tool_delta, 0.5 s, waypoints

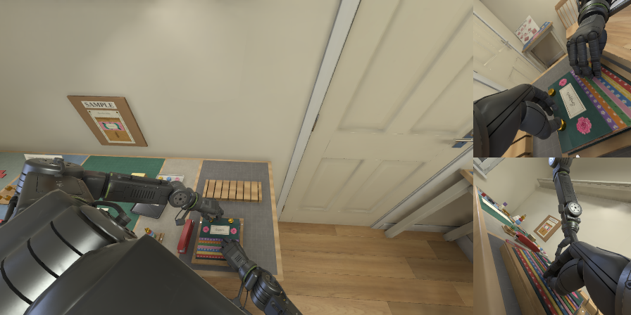R -53 701 214, -43 76 48, -51 -65 57, 0, tips 8 35 102, 17 38 104, 3 42 107, -10 51 101, -23 40 92. L -96 681 323, 0 100 0, -99 0 -12, 13, tips 15 -32 101, 20 -58 105, 5 -58 105, -8 -33 54, -18 -34 48. Base. Head 33 46. Camera 740, 0 72 69, 100 0 0

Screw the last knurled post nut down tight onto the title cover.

R500500502501500500500t500498501i500499499m501497497r500499500l500500500 L497508504500500515514t498514503i500501500m500501500r500499502l501501502 B500500500
